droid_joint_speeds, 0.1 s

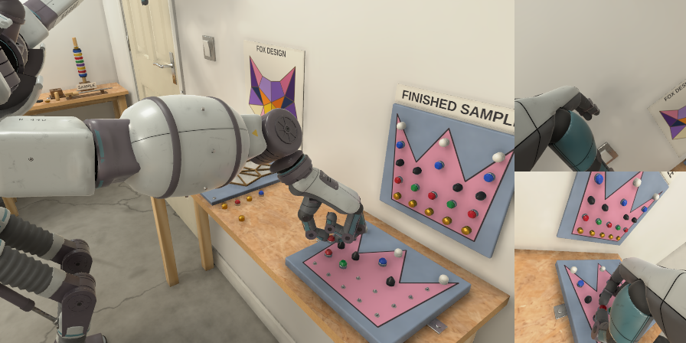R joints 131 92 -114 104 53 -60 65, 628 -693 890, -1 0 -100, 76 -65 -1, 1, tips 24 43 133, 27 73 135, 9 56 79. L joints 148 46 -72 133 73 -102 80, 561 94 1345, 36 3 -93, -93 1 -36, 119, tips 22 14 152, 30 -130 154, 6 -130 154. Torso joints 411. Base. Camera 249 -1147 1346, 39 80 -46, 89 -45 -3

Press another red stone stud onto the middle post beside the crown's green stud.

[0.15, 0.00, -0.14, -0.42, 0.23, 0.23, -0.43, 1.00, 0.000, 0.000, 0.000, 0.000, 0.000, 0.000, 0.000, 0.000, 0.000, 0.00, 0.00, 0.00, 0.00, 0.00, 0.00, 0.00, 0.00, 0.000, 0.000, 0.000, 0.000, 0.000, 0.000, 0.000, 0.000, 0.000, -0.001, 0.000, 0.000, 0.00]
